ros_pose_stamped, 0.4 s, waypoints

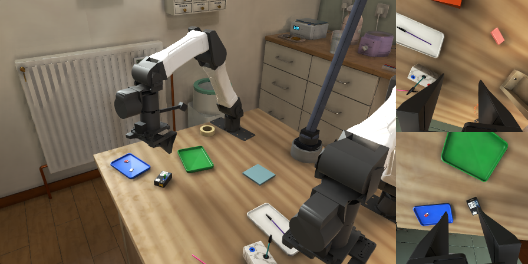R 427 -255 89, 6 6 -100, -25 97 5, 63. L 398 295 108, -7 0 -100, -6 100 0, 75. Camera 856 426 617, -56 -66 -51, -76 65 0
right_pose: {position: {x: 0.4267, y: -0.2554, z: 0.0891}, orientation: {x: -0.125, y: 0.991, z: 0.028, w: 0.033}}
right_gripper: {position: 0.0630}
left_pose: {position: {x: 0.3977, y: 0.2952, z: 0.1084}, orientation: {x: 0.028, y: -0.999, z: 0.001, w: 0.034}}
left_gripper: {position: 0.0750}

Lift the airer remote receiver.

right_pose: {position: {x: 0.4492, y: -0.2212, z: 0.0648}, orientation: {x: -0.230, y: 0.970, z: 0.036, w: 0.077}}
